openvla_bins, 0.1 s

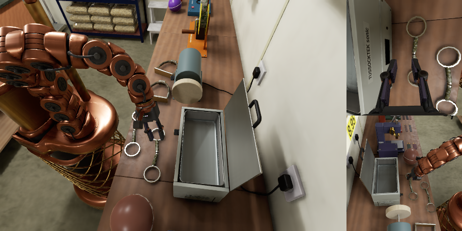R -65 79 681, 22 83 50, -96 11 24, 32. Camera 714, 0 -61 -80

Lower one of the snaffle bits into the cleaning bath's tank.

125 131 135 126 124 132 84
